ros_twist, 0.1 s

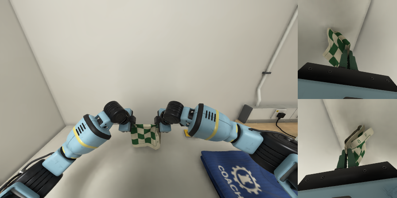R 606 -52 1056, 56 24 -79, -82 -2 -58, 5. L 613 93 1053, 56 -22 -80, 82 0 57, 4. Base. Head 0 25. Camera 147 0 1441, 91 0 -42, 0 -100 0

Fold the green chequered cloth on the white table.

right_twist: {linear: {x: 0.000, y: 0.000, z: 0.000}, angular: {x: 0.00, y: 0.00, z: 0.00}}
right_gripper: {position: 0.005}
left_twist: {linear: {x: 0.000, y: 0.000, z: 0.000}, angular: {x: 0.00, y: 0.00, z: 0.00}}
left_gripper: {position: 0.000}
cmd_vel: {linear: {x: -0.015, y: -0.013}, angular: {z: 0.00}}
head: {pan: 0.00, tilt: 0.00}
